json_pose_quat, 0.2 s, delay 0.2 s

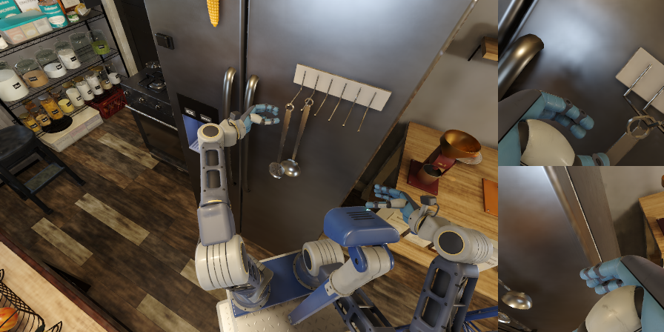R 244 -222 1332, 67 61 -43, 54 -79 -28, 81, tips 13 -10 103, 18 89 104, 3 90 105, -11 90 102. L 537 -19 1421, -26 -97 -4, -97 26 0, 27, tips 12 -20 104, 20 -59 105, 5 -60 105, -9 -34 55. Camera -1 235 1900, 60 -20 -78, -27 -96 4
{"right": {"position": [0.244, -0.222, 1.332], "rotation": [0.268, -0.826, -0.176, -0.463], "gripper": 0.081, "thumb": [0.013, -0.010, 0.103], "index": [0.018, 0.089, 0.104], "middle": [0.003, 0.090, 0.105], "ring": [-0.011, 0.090, 0.102]}, "left": {"position": [0.537, -0.019, 1.421], "rotation": [0.550, 0.440, -0.570, 0.423], "gripper": 0.027, "thumb": [0.012, -0.020, 0.104], "index": [0.020, -0.059, 0.105], "middle": [0.005, -0.060, 0.105], "ring": [-0.009, -0.034, 0.055]}}

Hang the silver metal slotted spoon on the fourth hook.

{"right": {"position": [0.244, -0.222, 1.331], "rotation": [0.268, -0.826, -0.176, -0.464]}, "left": {"position": [0.524, -0.038, 1.421], "rotation": [0.550, 0.437, -0.570, 0.426], "gripper": 0.028, "thumb": [0.012, -0.019, 0.104]}}
